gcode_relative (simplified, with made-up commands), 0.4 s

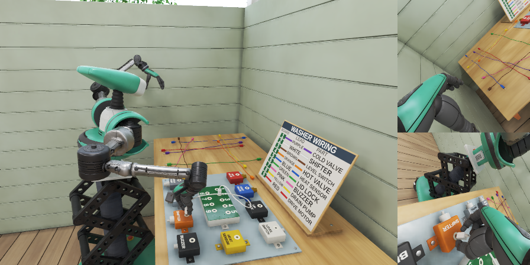R 149 -558 62, 21 2 -98, -15 99 -1, 9, tips 15 30 124, 16 64 125, 7 43 73, -10 41 62, -21 40 57. L 414 388 381, 0 0 -100, -85 52 0, 96, tips 15 12 123, 21 -106 124, 4 -106 125, -13 -107 122, -28 -104 102. Base. Camera -182 -1181 594, 50 81 -32, 85 -53 0

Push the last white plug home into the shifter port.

T1 G91 G1 X0.2 Y0.4 Z14.7 A-0.2 B1.7 C0.0 S10.5
T1 M100 (thumb) -0.6 1.4 0.3
T1 M100 (index) -0.2 -1.3 0.1
T1 M100 (ring) 0.1 -0.3 2.4
T1 M100 (little) -0.4 -0.1 1.3
